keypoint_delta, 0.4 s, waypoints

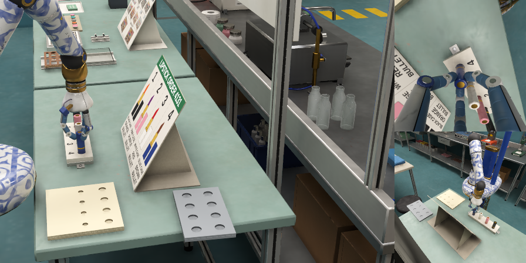R -355 798 1659, 0 100 0, -72 0 69, 17, tips 0 -16 145, 14 9 145, -15 9 145. Base. Camera 883, 0 43 90, 100 0 0

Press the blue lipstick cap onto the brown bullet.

R500499500503500496497500502t500499500i501501500m499501500 B500500500
